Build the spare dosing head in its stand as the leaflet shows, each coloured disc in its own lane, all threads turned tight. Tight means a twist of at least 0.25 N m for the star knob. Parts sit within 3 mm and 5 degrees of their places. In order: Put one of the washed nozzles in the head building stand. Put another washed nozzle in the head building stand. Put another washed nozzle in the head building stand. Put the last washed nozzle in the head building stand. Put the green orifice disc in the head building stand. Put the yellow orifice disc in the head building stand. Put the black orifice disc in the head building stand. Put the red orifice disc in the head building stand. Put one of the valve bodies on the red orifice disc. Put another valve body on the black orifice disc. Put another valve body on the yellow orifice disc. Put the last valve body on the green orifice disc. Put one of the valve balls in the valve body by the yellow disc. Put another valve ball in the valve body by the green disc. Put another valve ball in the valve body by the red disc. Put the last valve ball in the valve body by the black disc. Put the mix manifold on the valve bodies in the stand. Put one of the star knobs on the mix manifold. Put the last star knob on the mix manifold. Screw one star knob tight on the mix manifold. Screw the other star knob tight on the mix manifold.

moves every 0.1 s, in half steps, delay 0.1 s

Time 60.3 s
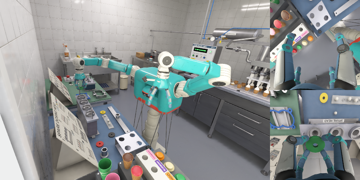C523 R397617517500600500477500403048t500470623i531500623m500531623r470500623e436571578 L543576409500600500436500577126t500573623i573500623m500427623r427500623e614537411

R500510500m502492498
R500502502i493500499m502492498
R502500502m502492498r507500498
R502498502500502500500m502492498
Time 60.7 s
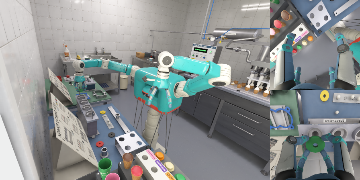C523 R397620516500600500478500403048t500470623i531500623m500531623r470500623e435572578 L543576409500600500436500577126t500573623i573500623m500427623r427500623e614537411

Rm502492498
Rm502492498
Rm502492498
Rm502492498
Rm502492498
Rm502492498
R502496502m502492498
Rm502492498
Rm502492498
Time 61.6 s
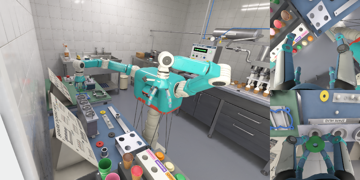C523 R398620517500600500477500403048t500470623i531500623m500531623r470500623e435572578 L543576409500600500436500577126t500573623i573500623m500427623r427500623e614537411

Ri492501498m502492498
Rm502492498
R500506502m502492498
R502522502m502492498
R502538500t500504499m502492498
R502548500m502491498
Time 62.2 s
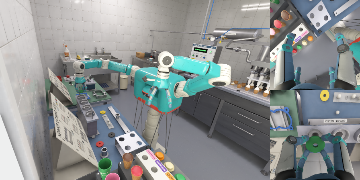C523 R398624517500600500477500403048t500470623i531500623m500531623r470500623e435573579 L543576409500600500436500577126t500573623i573500623m500427623r427500623e614537411

R504548499m502492498
R502536502m502492498
R500520502m502492498
Rm502492498
